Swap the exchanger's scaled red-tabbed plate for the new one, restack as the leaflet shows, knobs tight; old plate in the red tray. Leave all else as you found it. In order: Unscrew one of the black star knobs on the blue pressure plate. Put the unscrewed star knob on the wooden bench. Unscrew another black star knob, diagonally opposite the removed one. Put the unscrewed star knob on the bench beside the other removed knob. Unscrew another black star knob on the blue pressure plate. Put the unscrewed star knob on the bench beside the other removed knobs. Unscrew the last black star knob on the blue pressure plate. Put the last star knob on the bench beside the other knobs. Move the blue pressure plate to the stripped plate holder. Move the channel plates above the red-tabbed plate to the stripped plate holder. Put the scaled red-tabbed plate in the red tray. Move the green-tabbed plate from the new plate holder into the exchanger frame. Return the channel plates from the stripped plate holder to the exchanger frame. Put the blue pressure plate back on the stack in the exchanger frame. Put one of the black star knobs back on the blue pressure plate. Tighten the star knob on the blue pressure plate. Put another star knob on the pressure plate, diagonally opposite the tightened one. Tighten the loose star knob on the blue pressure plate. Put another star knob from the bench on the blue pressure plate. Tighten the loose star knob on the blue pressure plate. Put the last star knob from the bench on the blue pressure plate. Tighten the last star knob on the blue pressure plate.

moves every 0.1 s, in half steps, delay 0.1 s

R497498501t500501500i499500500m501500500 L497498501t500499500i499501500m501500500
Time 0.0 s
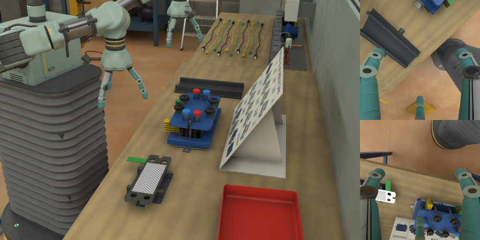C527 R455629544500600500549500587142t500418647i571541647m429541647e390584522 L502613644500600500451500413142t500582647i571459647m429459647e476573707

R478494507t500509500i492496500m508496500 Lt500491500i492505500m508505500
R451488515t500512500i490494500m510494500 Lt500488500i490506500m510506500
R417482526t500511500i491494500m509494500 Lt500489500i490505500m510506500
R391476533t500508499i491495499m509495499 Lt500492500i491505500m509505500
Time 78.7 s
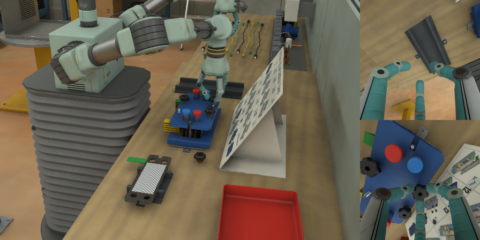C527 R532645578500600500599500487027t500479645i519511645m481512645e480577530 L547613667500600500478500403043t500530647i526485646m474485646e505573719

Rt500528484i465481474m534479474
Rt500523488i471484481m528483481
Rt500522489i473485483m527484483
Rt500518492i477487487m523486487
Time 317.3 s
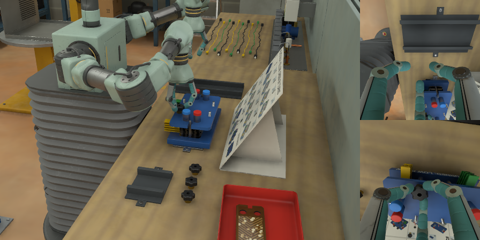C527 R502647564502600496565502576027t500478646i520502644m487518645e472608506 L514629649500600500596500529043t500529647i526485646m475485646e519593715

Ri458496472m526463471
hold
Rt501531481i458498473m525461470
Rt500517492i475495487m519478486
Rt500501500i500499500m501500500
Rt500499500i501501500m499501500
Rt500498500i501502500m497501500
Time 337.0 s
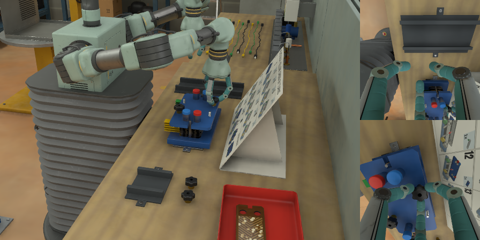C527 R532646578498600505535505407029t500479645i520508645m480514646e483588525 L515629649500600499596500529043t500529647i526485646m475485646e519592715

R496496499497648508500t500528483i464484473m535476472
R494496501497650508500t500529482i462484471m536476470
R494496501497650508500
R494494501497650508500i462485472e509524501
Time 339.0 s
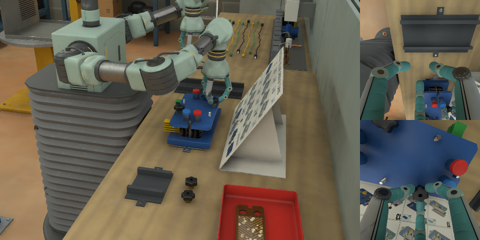C527 R531646577498600504554497584028t500480644i519509645m479513646e488605524 L514629649500600500596500529043t500529647i526485646m475485646e519593715

hold
hold
hold
R502490504t500515493i478491488m522486488
R502486504501494498500t500501500i499500500m501500500
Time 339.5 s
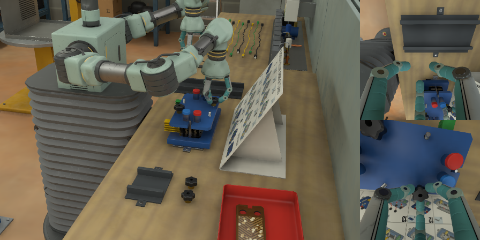C527 R531646577498600505558498581028t500480645i519509646m479513646e488605524 L514629649500600500596500529043t500529647i526485646m475485646e519593715

R502480504501474498500t500499500i501501500m499501500
R501476503502448497500t500498500i502502500m498501500
R499480502502410494500t500498499i502502499m497502500
R499488502503380492500
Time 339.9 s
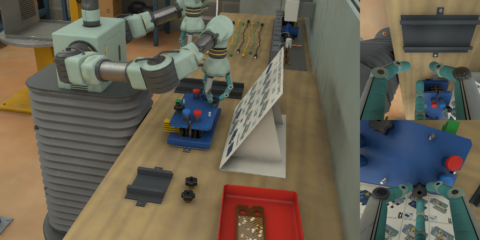C527 R532643578498600505539496592034t500475646i522510646m477514646e487602524 L514629649500600499596500529043t500529647i526485646m475485646e519592715

R498494499503360492500t500499499m498501500
R498498499503354492500t500498501i503503501m499500500e498478503
R498498499503352492500t500497501i503503501m499500500
R497498501503352492500t500496501i503503501
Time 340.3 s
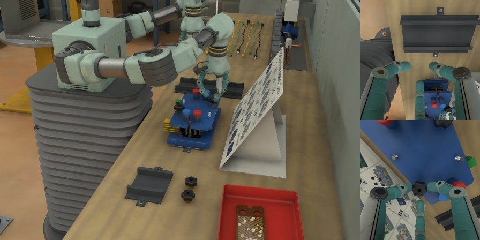C527 R532643578498600505461495592040t500473646i524513646m475515647e486598524 L514629649500600499596500529043t500529647i526485646m475485646e519593715

R497496501503352492500t500497501m499500500
R497496501503352492500
R498496499503352492500i500501500
R498498499503352492500
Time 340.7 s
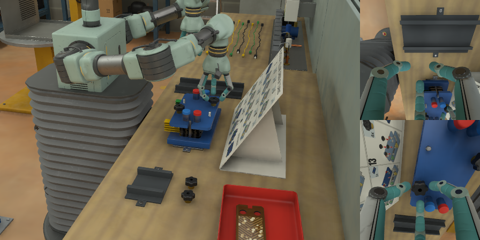C527 R532643578498600505406496533043t500470647i526514646m474515647e485593524 L514629649500600499596500529043t500529647i526485646m475485646e519593715

R498498499503352492500
R497498501503352492500
R497498501503352492500
R497496501503352492500
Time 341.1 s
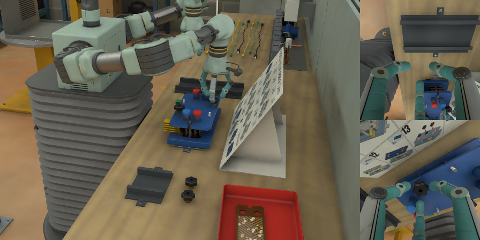C527 R532643578498600505412501452043t500470647i526515647m474515647e484590525 L514629649500600499596500529043t500529647i526485646m475485646e519593715

R496498499503352492500
R497496501503352492500
R498498499503350492500e501496503
R498498499503350492500
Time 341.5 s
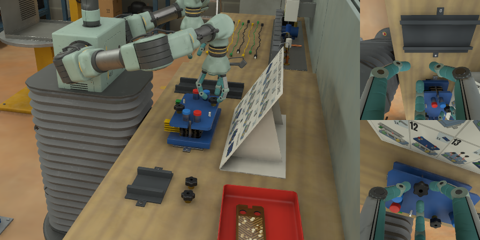C527 R532643578498600505477504403043t500470647i526515647m474515647e483587525 L514629649500600499596500529043t500529647i526485646m475485646e519593715

R498498499503352492500
R497498501503352492500
R497500501503352492500
R497504501503352492500
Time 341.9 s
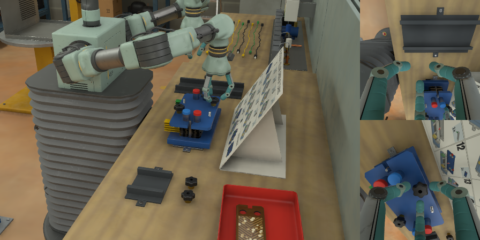C527 R532643578498600505548505412043t500470647i526515647m474515647e483586525 L514629649500600499596500529043t500529647i526485646m475485646e519592715

R497512501503352492500
R497514501502358494500
R497512501502398497500
R497506498501442498500
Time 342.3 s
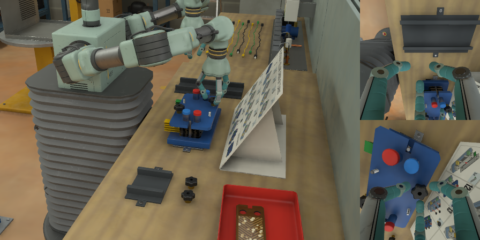C527 R532645578498600505597503475043t500470647i526515647m474515647e483585525 L514629649500600499596500529043t500529647i526485646m475485646e519592715

R498500499
hold
hold
hold
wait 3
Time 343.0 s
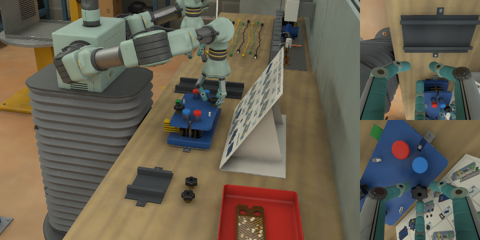C527 R532646578498600505600503491043t500470647i526515647m474515647e483585526 L514629649500600499596500529043t500529647i526485646m475485646e519592715

R496496502
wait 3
R497498498t500504500i497498500m503498500
Rt500505500i496498500m504497500
Rt500505500i496498500m504497500
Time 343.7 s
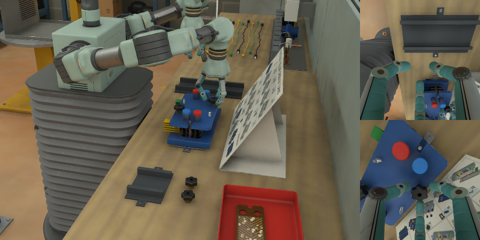C527 R532646578498600505600503491040t500472647i524514647m475514647e483585526 L514629649500600499596500529043t500529647i526485646m475485646e519592715

R498498499t500505500i496498500m504497500
Rt500505500i496498500m501500500
R498498499500504500500t500502500i496498500
R497498501500524500500t500506498i493496497m508495497
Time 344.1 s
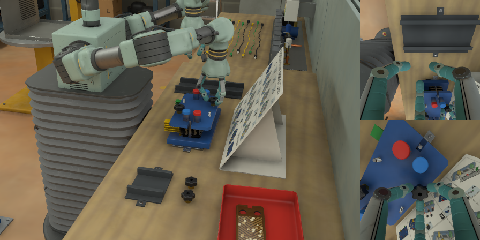C527 R532646578498600505600503491033t500477647i521512647m478513647e483585526 L514629649500600499596500529043t500529647i526485646m475485646e519592715

R498498499499550502500t500518491i479488488m523486487
R498498499498588503500t500525487i471483481m531481480
R497498501497618505500m529482481
R497498501497638505500t500523488i472485482m527482482
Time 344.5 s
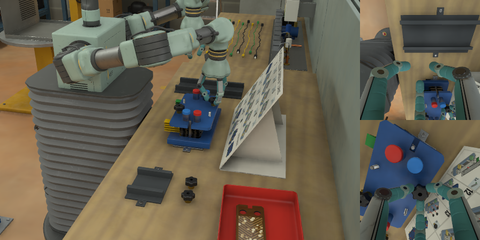C527 R532646578498600505592504462028t500478646i520510646m481512646e483586525 L514629649500600499596500529043t500529647i526485646m475485646e519592715

R497498501498646506500i472486482
R497498501498648506500t500525486i470485480m528481480
R497496501497648508500t500527484i467484476m532479476
R497496501497648508500t500530482i464482473m535477473e507520500
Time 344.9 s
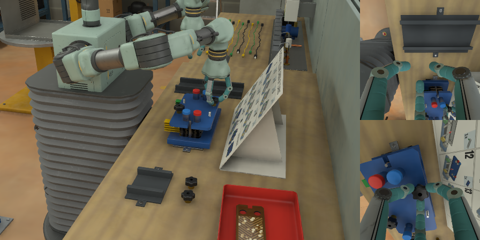C527 R532646578498600505545505411028t500479646i519510646m481512646e483587525 L514629649500600499596500529043t500529647i526485646m475485646e519592715

R497496501497648508500t500531481i463481471m536476471
R497496501498650506500t500528483i466483475m533478474
R494496501497650508500t500531481i463481471m536476470
R494496501497650508500
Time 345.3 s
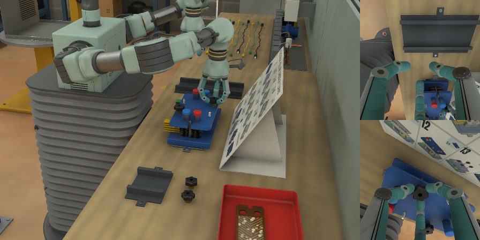C527 R532646578498600505464504407028t500479646i519510645m481512646e484590524 L515629649500600499596500529043t500529647i526485646m475485646e519593715

R494496501499648509500
R496496502499648509500
R496496502500648507500
R495496504497648508500e509528501
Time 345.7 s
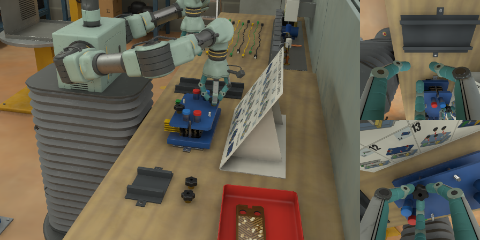C527 R532646577499600505407500464028t500479646i519510645m481512646e484593524 L515629649500600500596500529043t500529647i526485646m475485646e519592715

R495496504497648508500
R495496504499648509500
R497496505500650507500
R497496505500650507500
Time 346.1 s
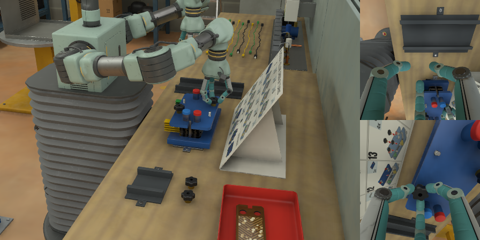C527 R532646577499600504416497554028t500479645i519511645m481512646e486597524 L514629649500600500596500529043t500529647i526485646m475485646e519592715

R497496505500648507500
R498496503499648509500
R498496503499648509500
R499496504500648507500
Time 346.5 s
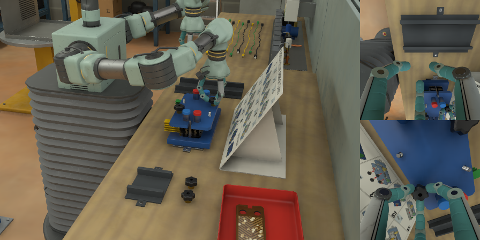C527 R532646577498600504484496599028t500479645i519511645m480512646e487601524 L514629649500600500596500529043t500529647i526485646m475485646e519592715

R499496504498642506500m536475470e512538508
R499496504499602504500
R499496504501558503500
R501496503
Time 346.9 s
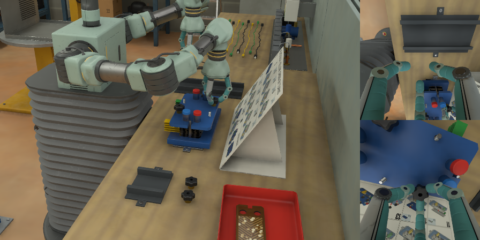C527 R532646577498600504554497584028t500479645i519511645m480512646e488606524 L514629649500600500596500529043t500529647i526485646m475485646e519592715

hold
hold
R501492503t500524487i470485480m529480479
R501488503501494498500t500508496i489494495m511492495
R501482503501474498500t500499500i501500500m499500500
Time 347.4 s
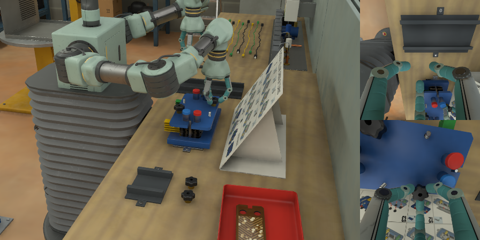C527 R532646577498600505558497581028t500479645i519511646m480512646e488606524 L514629649500600500596500529043t500529647i526485646m475485646e519592715

R499478502502448497500t500498500i501501500m498501500
R499478502502412494500t500498500i502502500m498502500
R497486501502382494500t500498499i503502499m497503499
R497494501502362494500t500496500i505503500m497502500
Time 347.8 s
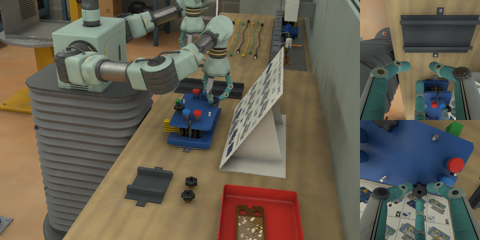C527 R532643578499600505530496595034t500475646i521512646m478513646e487602524 L514629649500600499596500529043t500529647i526485646m475485646e519592715

R498498499503354492500m497502500
R498498499503352492500t500497501
R498498499503352492500
R497498501503352492500
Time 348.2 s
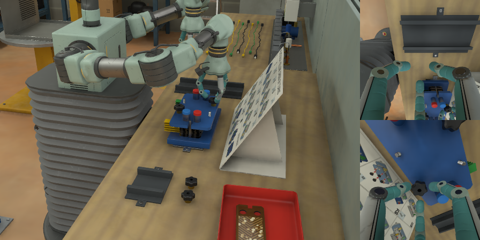C527 R532643578498600505461495592042t500471646i525514646m475515646e486598524 L515629649500600499596500529043t500529647i526485646m475485646e519592715

R497498501503352492500
R497498501503352492500i501500501
R498496499503350492500
R498496499503350492500
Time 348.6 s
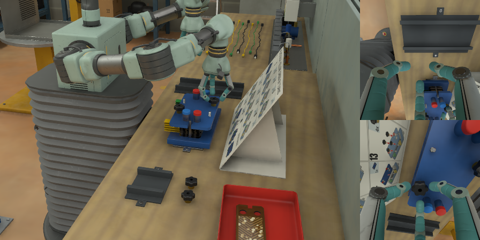C527 R532643578498600505403497523043t500471647i526515647m474515646e485593524 L514629649500600499596500529043t500529647i526485646m475485646e519592715

R498496499503352492500e499488504
R497498501503352492500
R497498501503352492500
R497498501503352492500
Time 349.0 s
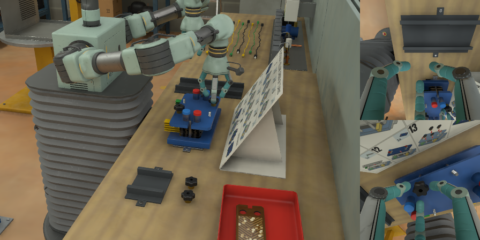C527 R532643578498600505418501443044t500470647i526515647m474515646e484590524 L514629649500600499596500529043t500529647i526485646m475485646e519592715

R497498501503352492500
R496498499503352492500
R498496499503352492500
R498498499503352492500
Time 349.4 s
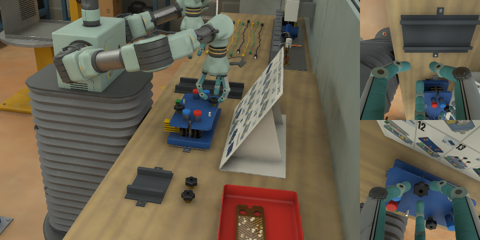C527 R532643578498600505488505401044t500470647i526515647m474515646e483587525 L514629649500600499596500529043t500529647i526485646m475485646e519592715

R498498499503352492500
R497500501503350492500
R497504501503350492500
R497510501503350492500
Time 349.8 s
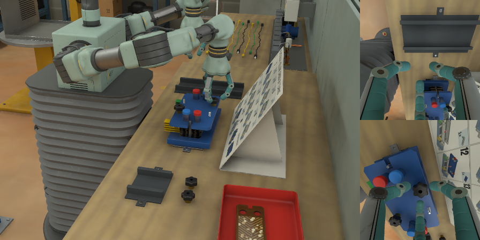C527 R532644578498600505566505425044t500470647i526515647m474515646e483585525 L514629649500600499596500529043t500529647i526485646m475485646e519592715

R497514501503360492500
R498512499502398494500
hold
hold
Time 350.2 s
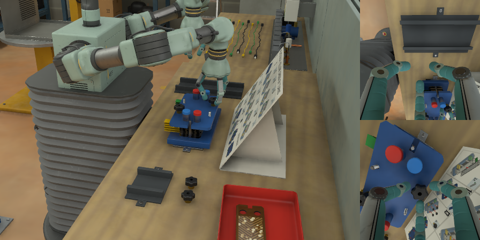C527 R532646578498600505599502487044t500470647i526515647m474515646e482585525 L514629649500600499596500529043t500529647i526485646m475485646e519592715

R496498499500496500500
hold
hold
R497498501t500505500i495497500m503498501
R497498501499500502500
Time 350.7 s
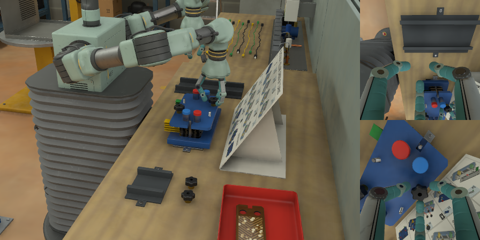C527 R532646578498600505600502491043t500471647i526515647m474515646e482585525 L514629649500600499596500529043t500529647i526485646m475485646e519592715

Rt500505500i495497500m504498500
Rt500505500i495497500m505497500
Rt500505500i495497500m505497500
R497498501498504499500t500501500i497499500m501499500
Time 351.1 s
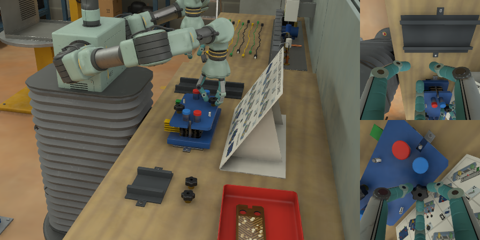C527 R532646578497600505600503491033t500476647i521512647m478513647e483585526 L514629649500600499596500529043t500529647i526485646m475485646e519592715

R497498501500524500500t500512494i484491491m516491491
R497498501499550502500t500524487i470483479m530482480
R497498501498588503500t500526485i468482476m532481477
R497496501497618505500t500523488i471484480m528482481
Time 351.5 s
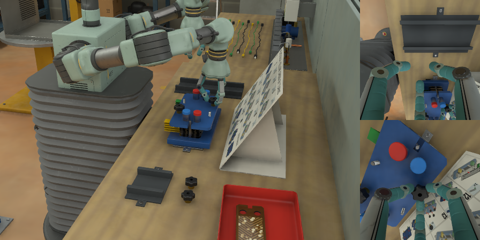C527 R532646578498600505597503476028t500479646i519510646m480512646e483585526 L514629649500600499596500529043t500529647i526485646m475485646e519592715

R497496501497638505500i471485481e507518500
R497496501498646506500m528482482
R496496499498648506500t500524487i469484479m530481480
R496496499497648508500
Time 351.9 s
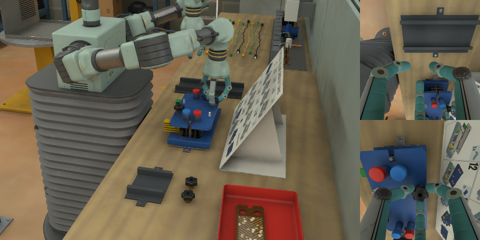C527 R532646578498600504554505416028t500479646i519510646m480513646e483588525 L514629649500600499596500529043t500529647i526485646m475485646e519592715

R496496499497648508500t500527485i466482475m533479476
R494496501497648508500t500529482i463480471m535477472
R494496501497648508500t500531481i462480469m537476470
R494496501497648508500
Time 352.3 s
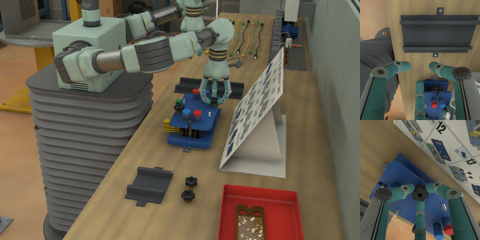C527 R532646578498600505484504401028t500479646i519510646m480513646e484589525 L515629649500600499596500529043t500529647i526485646m475485646e519592715

R494496501497650508500
R493496503497650508500e509526501
R493496503497650508500
R495496504497648508500
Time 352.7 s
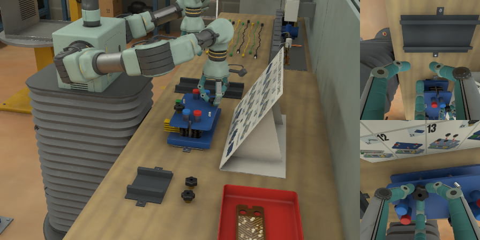C527 R532647577499600504411501455027t500479646i519510646m481512646e485593524 L514629649500600499596500529043t500529647i526485646m475485646e519593715

R495496504499648509500
R495496504499648509500
R495496504500648507500
R495496504497648508500
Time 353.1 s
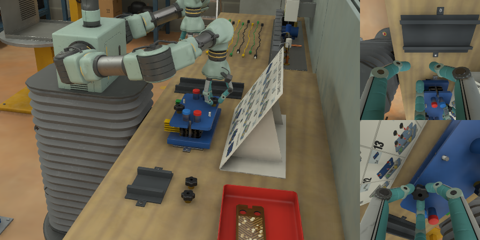C527 R532647577498600504407497536027t500479646i519510646m481513646e485596524 L514629649500600500596500529043t500529647i526485646m475485646e519593715

R497496505497648508500
R497496505497650508500
R497496505498650506500i461481470m536475469e513536506
R497496505498648506500
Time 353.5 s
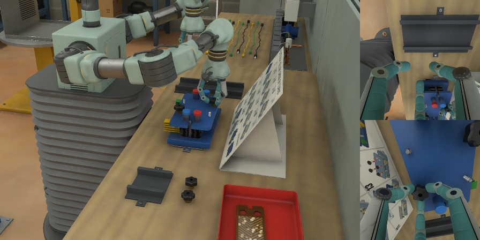C527 R532647577498600504464496593027t500479646i519510646m481512646e486600524 L514629649500600500596500529043t500529647i526485646m475485646e519593715

R498496506498648506500
R499496504498640506500
R499496504499602504500
R499496504501558503500
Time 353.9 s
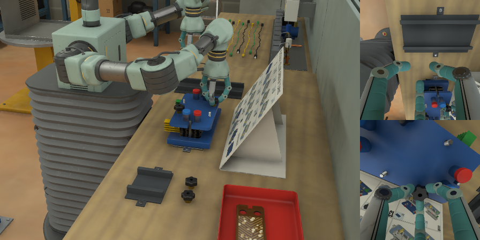C527 R532647577498600504543498590027t500479646i518511646m480512646e488605525 L514629649500600500596500529043t500529647i526485646m475485646e519592715

hold
hold
hold
hold
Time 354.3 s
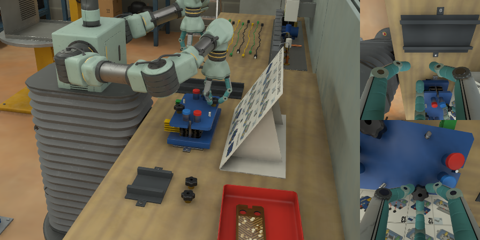C527 R532647577497600504558498582027t500479646i518510646m480512646e488606525 L514629649500600500596500529043t500529647i526485646m475485646e519592715

R499492502t500516493i478489488m521486488
R499486502501494498500t500501500i499500500m501500500
R499480502501476498500t500499500i501501500m499501500
R499478502502448497500t500498500i502501500m498501500
R499482502502412494500t500498499i503501499m498501499
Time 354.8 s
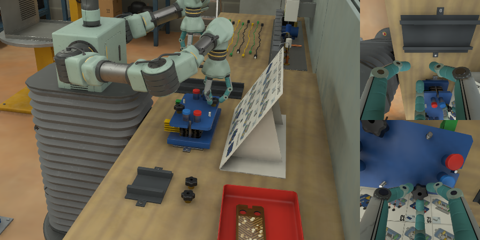C527 R532645578498600505549497587033t500476647i520512647m478513647e488604525 L515629649500600499596500529043t500529647i526485646m475485646e519592715

R499490502502382494500t500495499i506503499m496502499
R497496501502362494500t500494500m496502500
R498498499502354494500t500496500
R497498501504352493500
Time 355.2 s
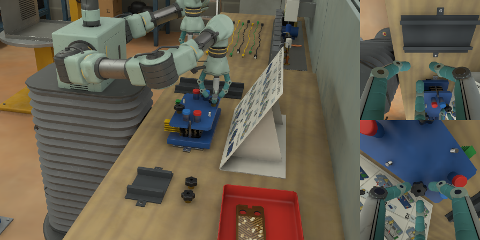C527 R532644578498600504491496599042t500471646i525514646m475515646e487600525 L514629649500600499596500529043t500529647i526485646m475485646e519592715

R497498501504352493500
R497496501504352493500
R498496499503352492500e498484503
R498496499503352492500t500500501
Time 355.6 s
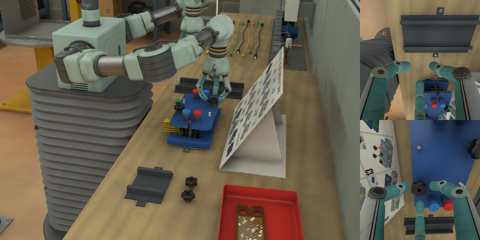C527 R532644578498600505414496551044t500470646i526515646m474515647e485594524 L514629649500600499596500529043t500529647i526485646m475485646e519592715

R498498499503352492500
R497498501504352493500
R496498499503352492500
R496498499502352494500
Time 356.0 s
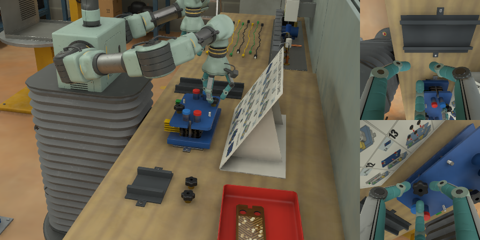C527 R532644578498600505402499481044t500470647i526515646m474515647e485592525 L514629649500600499596500529043t500529647i526485646m475485646e519593715

R496498499503352492500
R498496499503352495500
R497498501504352493500
R498496499504350493500
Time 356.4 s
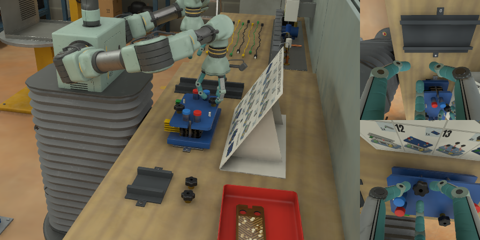C527 R532644578497600504458503409044t500470647i526515646m474515647e484588525 L514629649500600499596500529043t500529647i526485646m475485646e519592715

R497498501503350492500
R498498499503352492500
R497498501503352492500
R497500501503352495500
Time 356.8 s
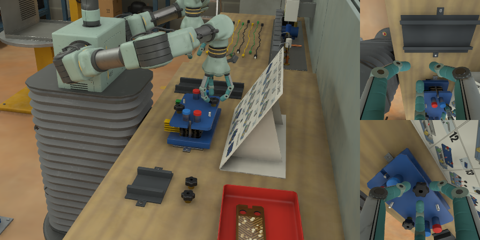C527 R532644578498600504539505408044t500470647i526515646m474515647e483586525 L514629649500600499596500529043t500529647i526485646m475485646e519592715

R497504501503350495500
R498510499503352495500
R498514499504360493500
R498512499503398495500
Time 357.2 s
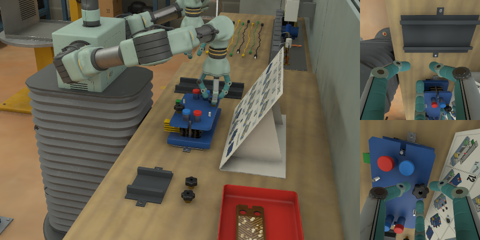C527 R532645578497600504594504467044t500470647i526515646m474515647e483585526 L514629649500600499596500529043t500529647i526485646m475485646e519592715

hold
hold
hold
hold
